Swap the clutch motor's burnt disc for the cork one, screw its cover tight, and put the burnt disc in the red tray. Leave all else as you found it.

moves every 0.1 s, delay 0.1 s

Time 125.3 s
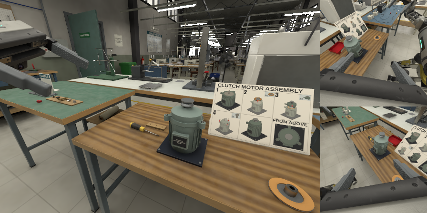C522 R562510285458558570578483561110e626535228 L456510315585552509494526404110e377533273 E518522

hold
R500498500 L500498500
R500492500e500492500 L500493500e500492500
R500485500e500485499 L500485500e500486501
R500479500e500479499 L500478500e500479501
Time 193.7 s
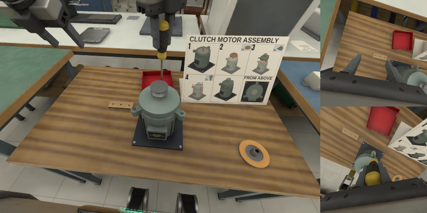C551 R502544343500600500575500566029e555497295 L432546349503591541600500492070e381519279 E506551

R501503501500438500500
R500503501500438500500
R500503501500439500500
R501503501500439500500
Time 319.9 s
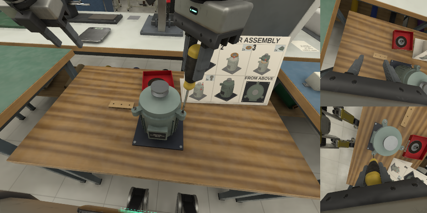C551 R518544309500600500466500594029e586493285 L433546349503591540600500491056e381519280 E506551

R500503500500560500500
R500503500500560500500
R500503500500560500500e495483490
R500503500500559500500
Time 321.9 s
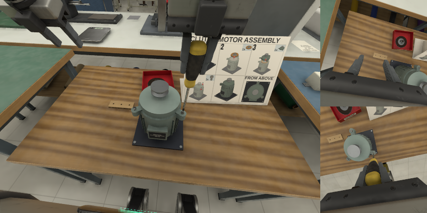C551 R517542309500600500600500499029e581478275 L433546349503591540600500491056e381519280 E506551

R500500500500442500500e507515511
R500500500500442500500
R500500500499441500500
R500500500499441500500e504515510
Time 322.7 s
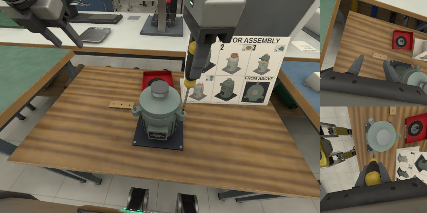C551 R518542309500600500484500599029e585492285 L433546349503591540600500491056e381519280 E506551

R500500500500441500500
R499500500499442500500e500513507
R499500500499442500500
R500500500500441500500
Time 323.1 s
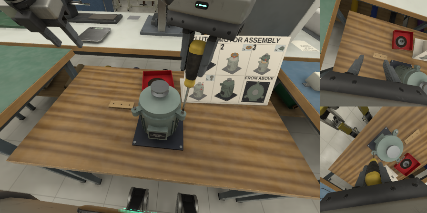C551 R517542309500600500414500551029e586498288 L433546349503591540600500491056e381519280 E506551

R500501500500441500500e499512506
R500500500500441500500e499505503
R499500500500445500500e500499500
R499505500500466500500
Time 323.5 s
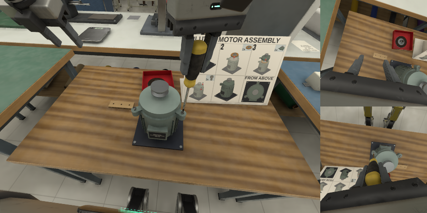C551 R517542309500600500410500457029e585503290 L433546349503591540600500491056e381519280 E506551

R500509499500487500500
R500507499
hold
hold
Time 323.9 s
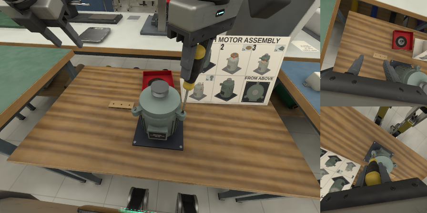C551 R517544309500600500421500439029e586504291 L433546349503591540600500491056e381519280 E506551

R500503501500525500500
R501503501500549500500
R501503501500559500500e502487493
R501503500500560500500
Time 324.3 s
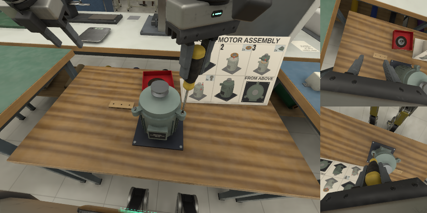C551 R517544309500600500405500470029e586502290 L433546349503591540600500491056e381519280 E506551

R500503500500560500500
R500503500500560500500e500486493
R501503500500560500500
R501503500500560500500
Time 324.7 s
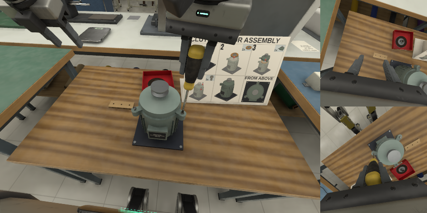C551 R517544309500600500415500553029e586496287 L433546349503591540600500491056e381519280 E506551

R500503500500560500500e498485491
R500503500500560500500
R500503500500561500500
R500503500500561500500e495483490
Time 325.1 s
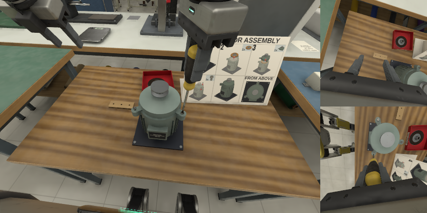C551 R518544309500600500498500600029e585488283 L433546349503591540600500491056e381519280 E506551

R500503500500560500500
R500503500500560500500
R500503500500560500500e492482488
R499503500500560499500
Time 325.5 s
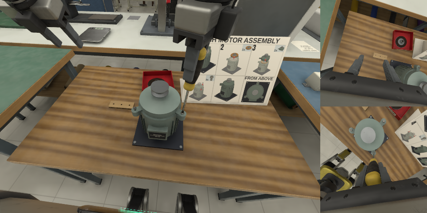C551 R518544309500600500576500565029e582481278 L433546349503591540600500491056e381519280 E506551

R499503500500560499500
R500503500500560500500e488483486
R500503500500560500500
R499503500500560500500
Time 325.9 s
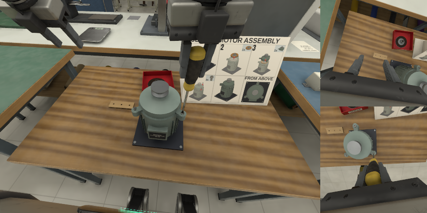C551 R517544309500600500600500495029e579475273 L433546349503591540600500491056e381519280 E506551

R499503500500560499500
R500502500500556500500e488489490
R500498500500536500500
R500493500500510500500
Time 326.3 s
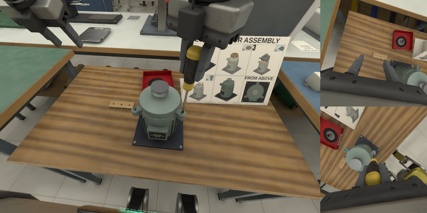C551 R517544309500600500556500417029e573468267 L433546349503591540600500491056e382519280 E506551

R500493500500479500500
R500497500500454500500
R501500501500444500500
R501500501500442500500
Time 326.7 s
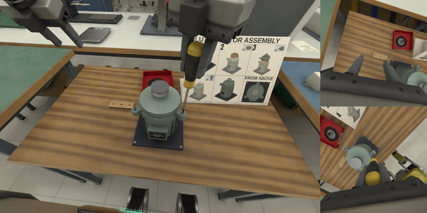C551 R517542308500600500584500446029e577473271 L433546349503591540600500491056e381519280 E506551

R501499500500442500500
R500500500500442500500
R500500500500441500500e508516512
R500500500500441500500
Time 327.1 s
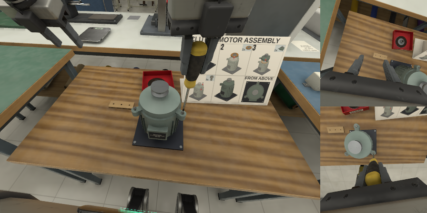C551 R517542309500600500598500519029e582479276 L433546349503591540600500491056e381519280 E506551

R500500500500442500500
R501500500499442500500
R501500500499441500500e504515510
R500500501500441500500e503511507
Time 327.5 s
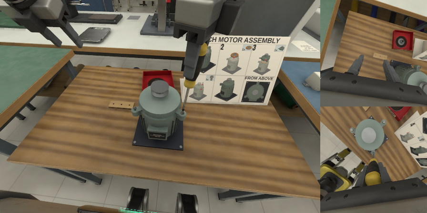C551 R518542308500600500548500587029e584486281 L433546349503591540600500491056e381519280 E506551

R499500500500441500500e502509506
R500500500500442500500
R500500501500442500500e502513507
R500500501500441500500
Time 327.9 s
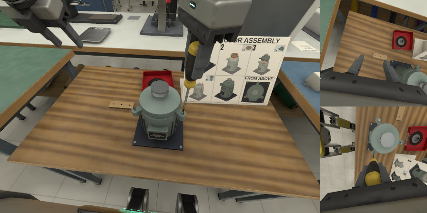C551 R518542309500600500464500593029e585492285 L433546349503591540600500491056e381519280 E506551

R499500500500441500500
R499500500499441500500e500514508
R500500500499441500500
R500500500500442500500
